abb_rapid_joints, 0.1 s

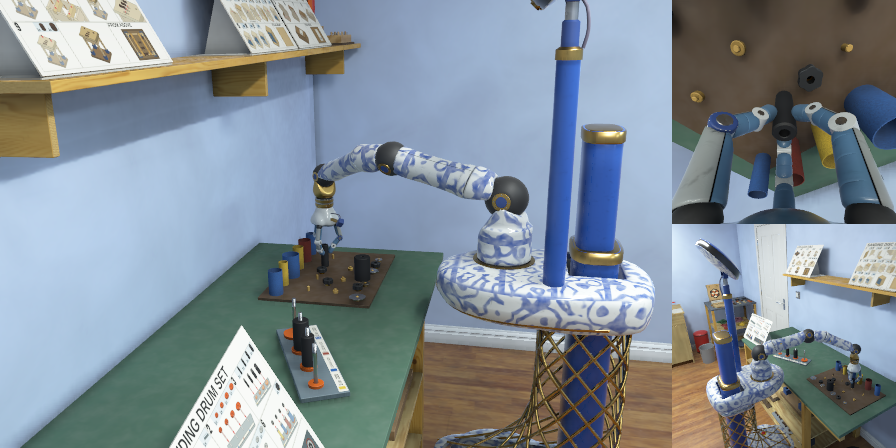R joints 13 71 -34 48 35 66 -59, 638 -277 76, 3 -1 -100, 94 34 2, 19, tips 0 -17 146, 15 9 146, -15 9 145. Torso joints 532. Base. Camera 43 1728 772, 26 -93 -28, -97 -26 -3
MoveAbsJ [12.9,71.4,-33.5,48.1,34.9,66.2,-59.4], vmax, fine, tool0;
g_MoveTo 19.0;
Set_thumb [0.0,-17.2,146.0];
Set_index [15.3,9.3,145.9];
Set_middle [-14.9,8.9,145.4];
Set_torso [532.0];
Set_base [0.0,0.0,0.0];

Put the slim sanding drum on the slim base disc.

MoveAbsJ [11.9,69.0,-33.7,50.0,34.4,66.9,-59.3], vmax, fine, tool0;
g_MoveTo 4.0;
Set_thumb [0.0,-3.7,139.8];
Set_index [-1.9,-0.9,136.4];
Set_middle [1.1,-1.1,136.3];
